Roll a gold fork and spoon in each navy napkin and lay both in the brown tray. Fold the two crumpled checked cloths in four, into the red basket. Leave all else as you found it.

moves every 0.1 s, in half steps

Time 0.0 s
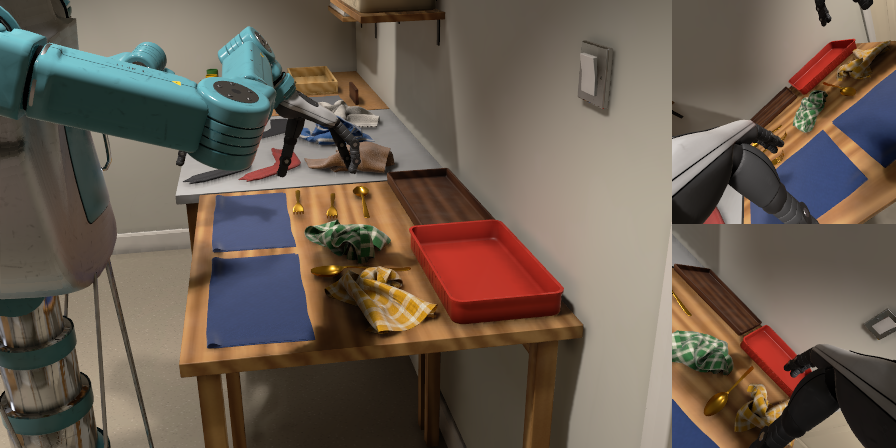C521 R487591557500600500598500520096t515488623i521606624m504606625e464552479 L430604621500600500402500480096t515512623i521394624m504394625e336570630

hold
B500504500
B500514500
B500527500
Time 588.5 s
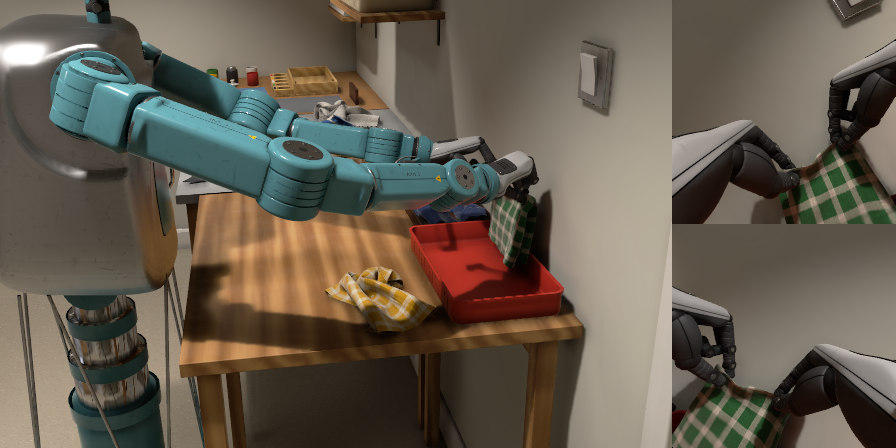C521 R578609569540571558574438525000t513540625i516553626m506545564e483575497 L571611590568571480426563475000t517462624i520448626m506455563e454584623

R526504504 L520504502e516458456
R516498502 L510500502500498500500
R504498501498500500500 L502500500
hold
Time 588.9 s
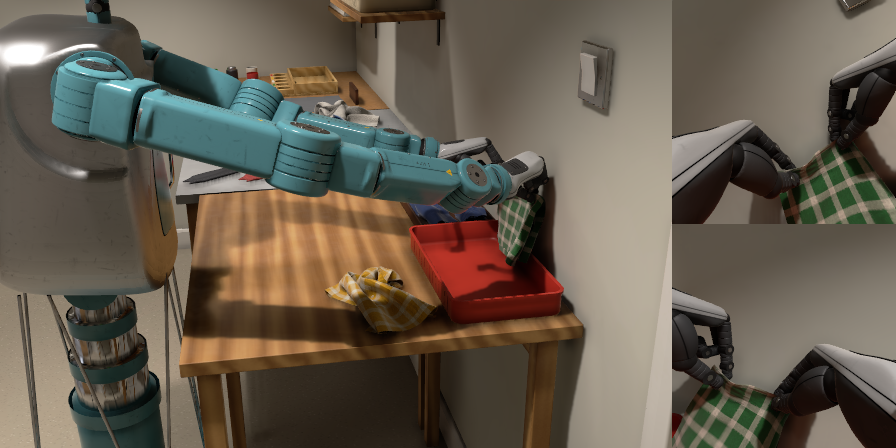C521 R581609569540571558573437526000t513540625i516553626m506545564e485571502 L573612591568571481427563473000t517462624i520448626m506455563e456578617

hold
hold
hold
hold
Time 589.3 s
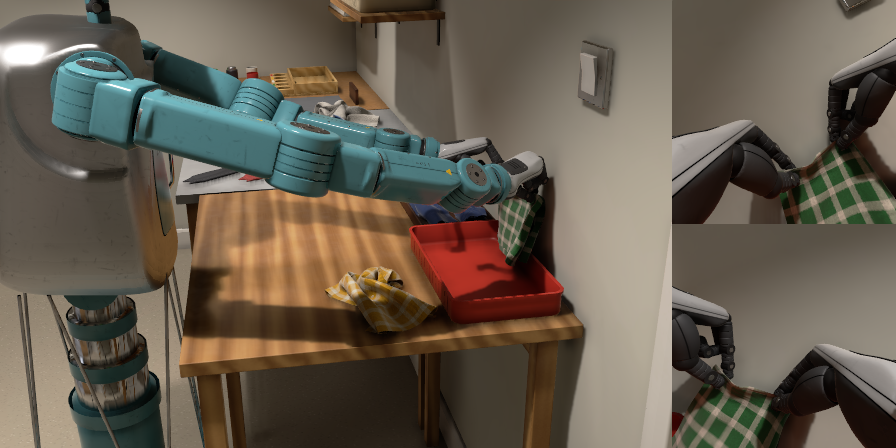C521 R581609569540571558573437527000t513540625i516553626m506545564e485571502 L573612591568571482427563473000t517462624i520448626m506455563e456578617

hold
hold
hold
hold
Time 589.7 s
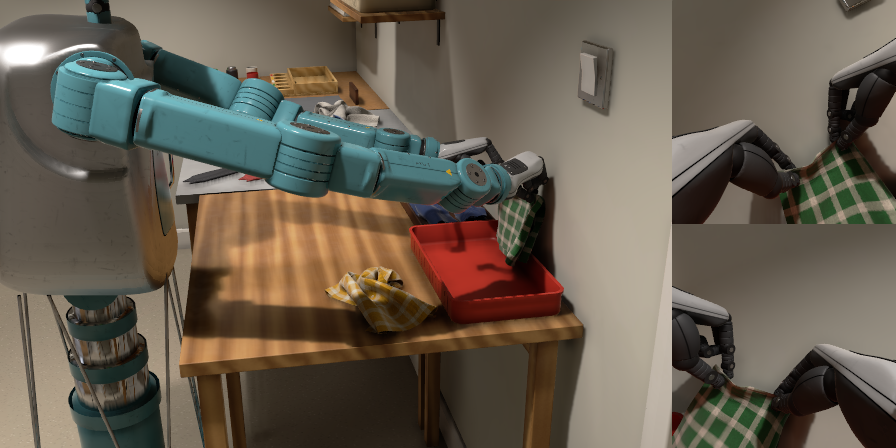C521 R581609569540571558573437527000t513540625i516553626m506545564e485571502 L573612591568571482427563473000t517462624i520448626m506455563e456578617

hold
hold
R492510498 L496504501500502500500
R484516498500504500500 L490508500500504500500
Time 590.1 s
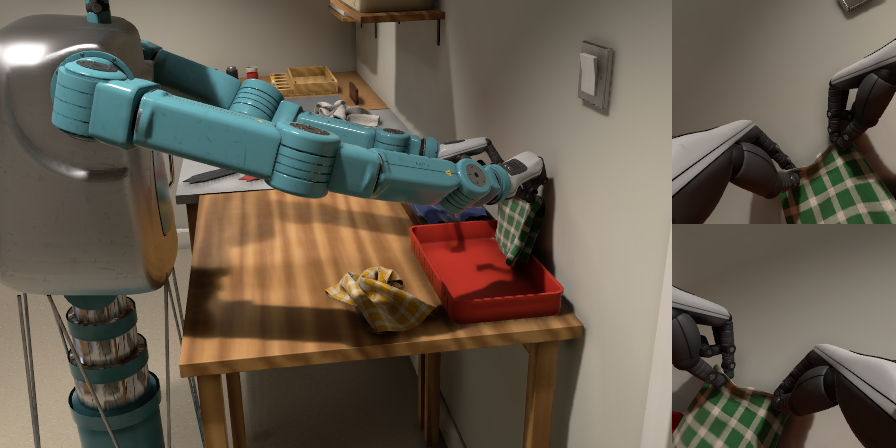C521 R581610569540571558573437527000t513540625i516553626m506545564e485572502 L573612591568571481427563474000t517462624i520448626m506455563e456579618

R480516500502506500500 L487512501500506500500
R478508497500506498500 L486510499500508500500e494520536
R476504497500506500500 L486508499500508500500e496516536
R477500493500506500500 L486506499500508500500e495514534
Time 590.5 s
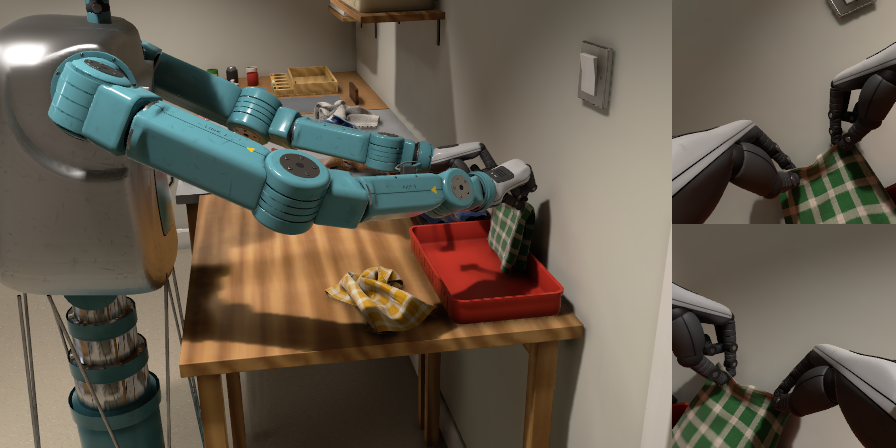C521 R576613569543571556574437523000t513540625i516553626m506545564e480582496 L570614591567571478426563477000t517462624i520448626m506455563e454584625

R477500495500506498500 L484506496500508500500e493512529
R477500493500508498500e466556496 L484508498500506500500e493510529
R476502497500508500500e465554502 L484508498500506500500e496508528
R476502497500506500500e469546503 L484506498498508500500e496506528
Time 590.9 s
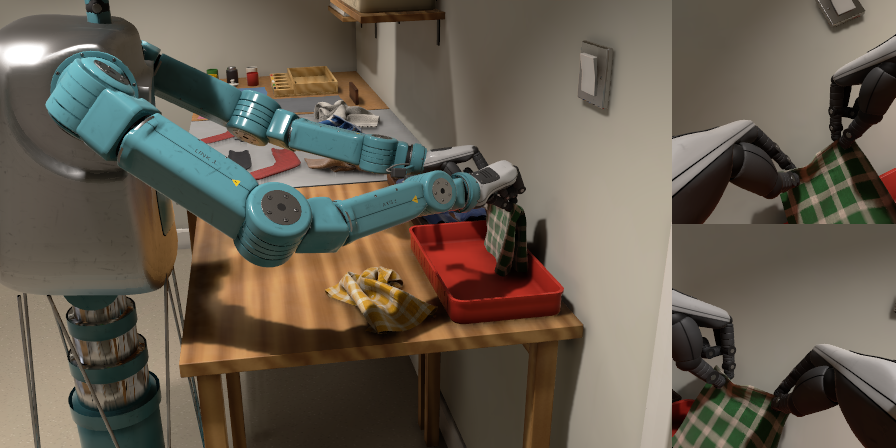C521 R571613568546571553575437519000t513540625i516553626m506545564e473593494 L567616590566571475425563481000t517462624i520448626m506455563e453586631

R476502497502506500500e470540504 L486504499500510500500e496502528
R476502497502508500500e470538506 L484506498500510500500e496502528
R476504499500508500500e470536506 L484506496500508500500
R476504497500508500500e472532506 L484506498500508500500
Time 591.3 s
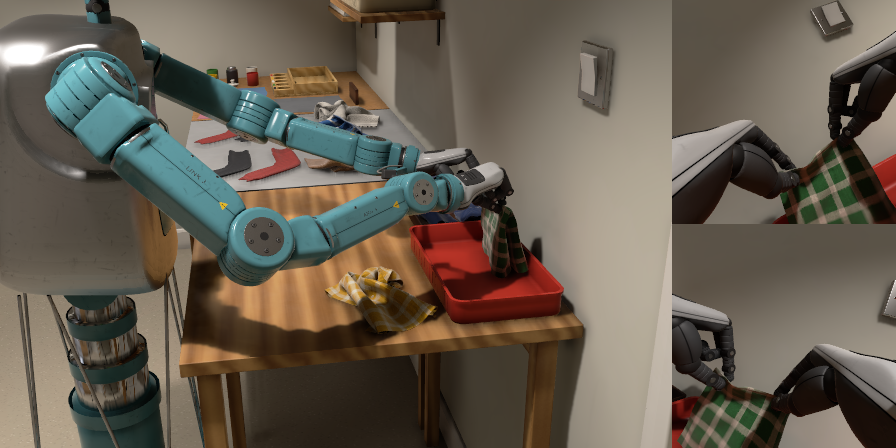C521 R566613567548571551576437515000t513540625i516553626m506545564e467601495 L563617589564571470424563486000t517462624i520448626m506455563e452587637

R476504497500508500500 L486508499500508502500
R476506499500506500500 L486508499500506502500
R478508499500506500500 L486508499500504502500
R478508499500506502500 L486508499500504502500
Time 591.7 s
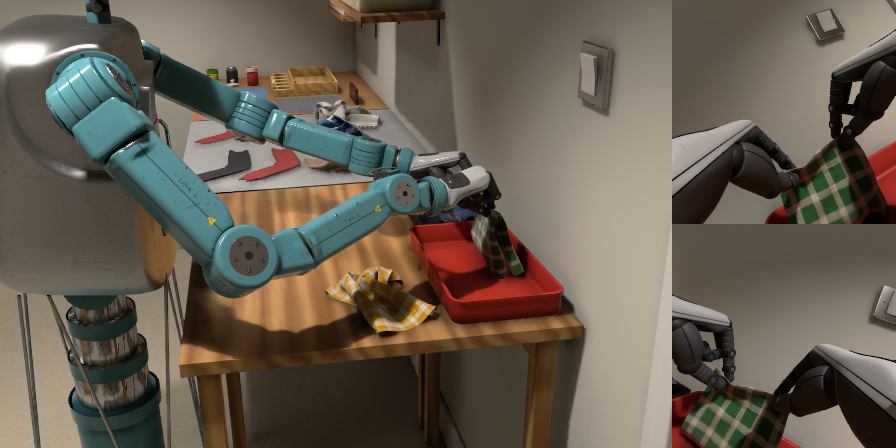C521 R561615566551571549577437511000t513540625i516553626m506545564e461607496 L560619589562572467422562489000t517462624i520448626m506455563e451588640

R478508499500504502500 L486508497500504500500
R480510498500504502500 L488510499500504500500
R488506497 L492506498
L498502500500502502500
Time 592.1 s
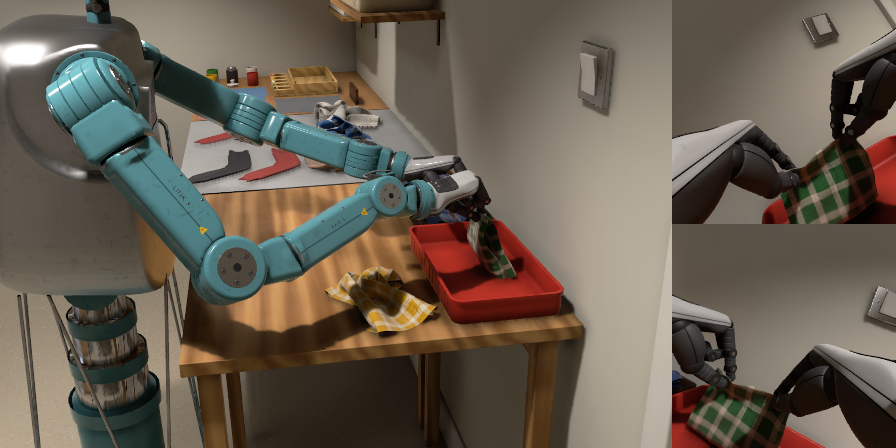C521 R557616565551572547578438509000t513540625i516553626m506545564e457610497 L557620589561572466422562491000t517462624i520448626m506455563e449590642

hold
hold
hold
R498500502
hold
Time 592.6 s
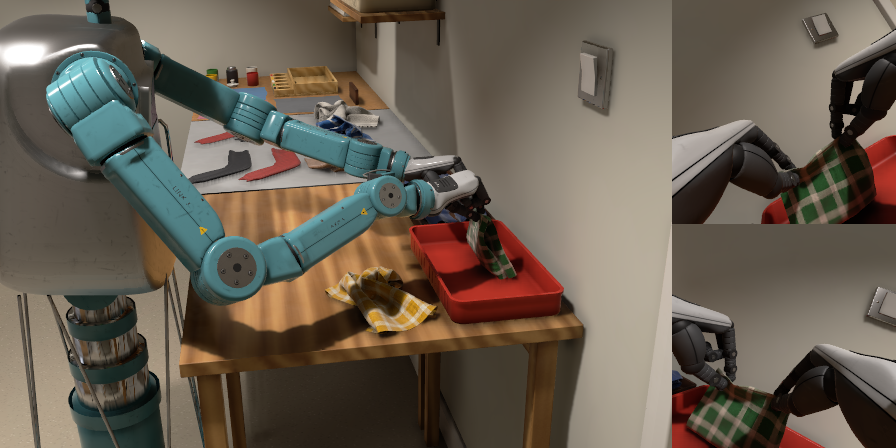C521 R557616565551572547578438509000t513540625i516553626m506545564e457610497 L557620588560572465421561492000t517462624i520448626m506455563e450589643

R500500500
hold
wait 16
R494508499500500502500 L494506499
R486514497499502504500 L490512498499500504500
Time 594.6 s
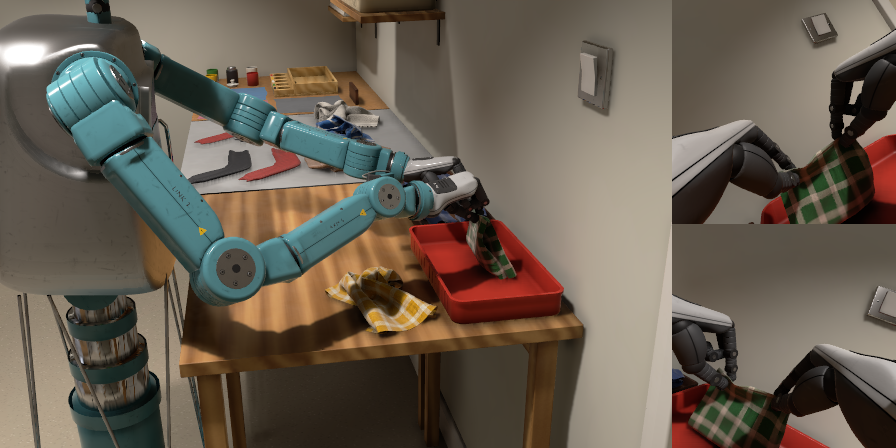C521 R557617565551572547579439509000t513540625i516553626m506545564e456611497 L557621588560572465421561492000t517462624i520448626m506455563e449590643

R482516496499502506500 L488514497501502506500
R484516498499502506500 L488512497501502504500
R484518496499502506500 L488516499501500504500
R484518498501502506500 L486516499499500506500
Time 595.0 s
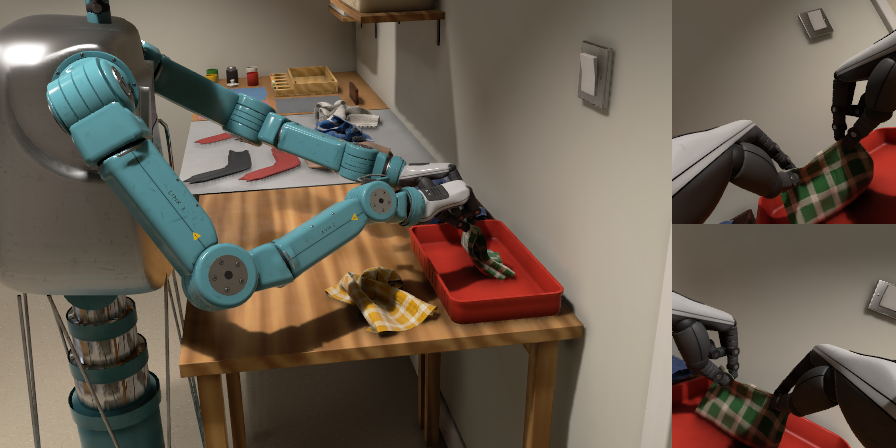C521 R552621565548575545582443508000t513540625i516553626m506545564e453613497 L554624588557575465419558492000t517463624i520448626m506455563e449590644

R486516497501502506500 L488514497499502506500
R486518497499502506500 L488514497501502506500
R488518497499500506500 L490516498500502508500
R488518499498500508500 L492516498498502508500
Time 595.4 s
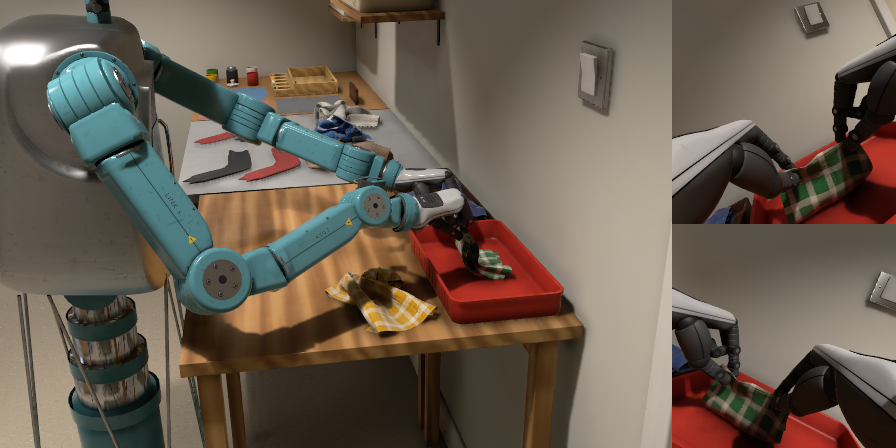C521 R549625564545577545584447507000t513540625i516553626m506545564e451614496 L551628587552577464416553493000t517463624i520448626m506455563e448590645

R488520499498502508500 L492516500498502508500
R490520500500502508500 L490518500500502508500
R490520500500502508500 L490516498500502508500
R490518498500502508500 L492516498500500508500
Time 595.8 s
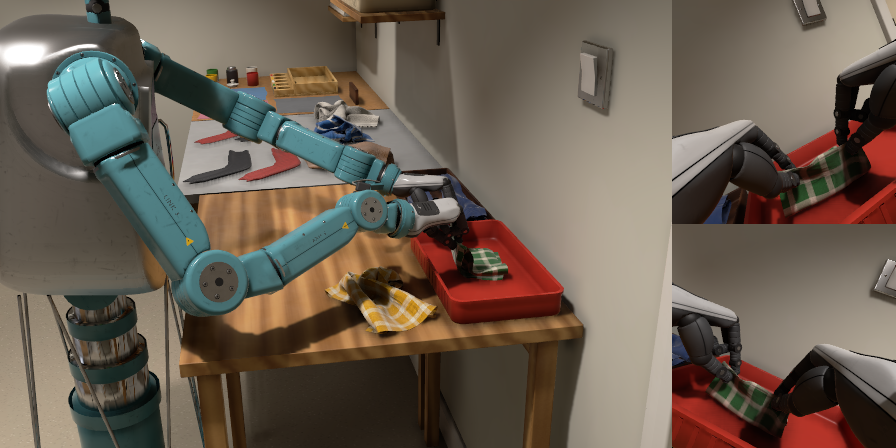C521 R547629564541580544587451507000t513540625i516553626m506545564e450615497 L549631587548580463413549494000t517463624i520448626m506455563e449590646

R494512499
R498504500500500502500 L498502500500500502500
hold
L500500500
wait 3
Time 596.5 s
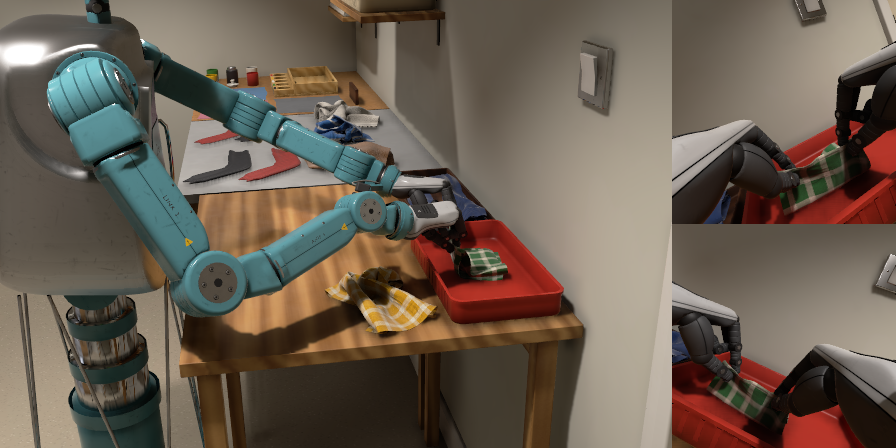C521 R546630564540581544588453506000t513541625i516553626m506545564e449615497 L549632587546581463412547494000t517463624i520448626m506455563e449589646

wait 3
R494506499499500504500 L494506499499500504500
R490512498498500508500 L488510497498500508500e505490507
R488514497500500508500 L486512497500500508500
R489514495500500508500 L488512499500500508500
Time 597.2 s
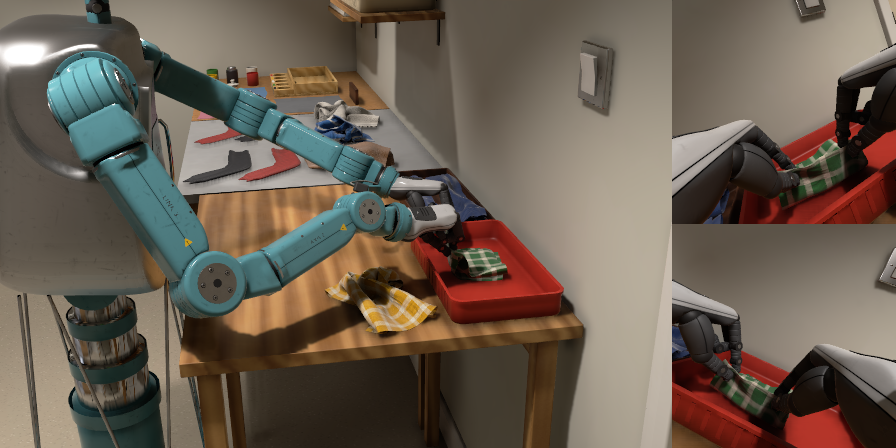C521 R545632564536583543590457506000t513541625i516553626m506545564e449615496 L547634587542582463410543493000t517463624i520448626m506455563e449588647

R489514495500498510500 L486512499498500510500
R490512498498498510500 L486510497498500510500
R494506501499500506500 L492508498
hold
